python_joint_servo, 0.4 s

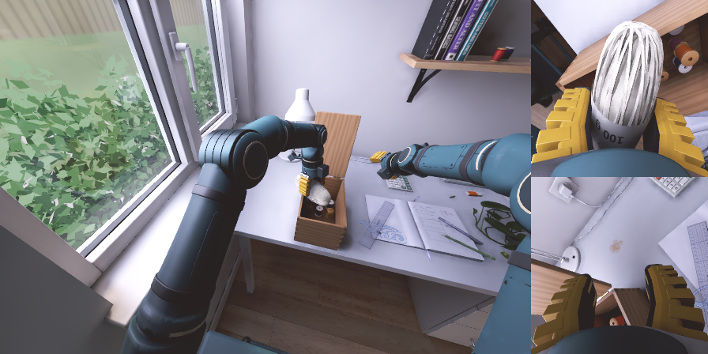R joints -10 33 -17 90 4 7 22, 737 -237 271, 76 6 -64, -36 -79 -50, 50. L joints -21 52 -5 67 -6 70 73, 631 -7 205, -11 -14 -98, 79 -62 0, 51. Torso joints 16. Camera 92 22 684, 74 20 -64, 26 -97 0
right.servo_j([-0.168, 0.575, -0.302, 1.579, 0.071, 0.120, 0.390])
right.gripper.move(0.050)
left.servo_j([-0.363, 0.910, -0.091, 1.171, -0.097, 1.228, 1.266])
left.gripper.move(0.051)
torso.move(0.016)

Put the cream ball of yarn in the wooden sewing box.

right.servo_j([-0.170, 0.576, -0.304, 1.578, 0.071, 0.121, 0.391])
right.gripper.move(0.049)
left.servo_j([-0.435, 0.932, -0.089, 1.193, -0.085, 1.198, 1.347])
left.gripper.move(0.045)
